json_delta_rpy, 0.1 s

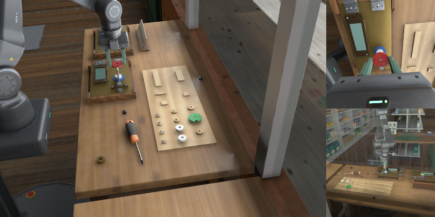R 461 169 110, 0 0 -100, 100 0 0, 46. Base. Camera 480 -1080 815, 10 79 -61, 99 -16 -4

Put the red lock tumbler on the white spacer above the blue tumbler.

{"arm": {"grip": 0.38}}
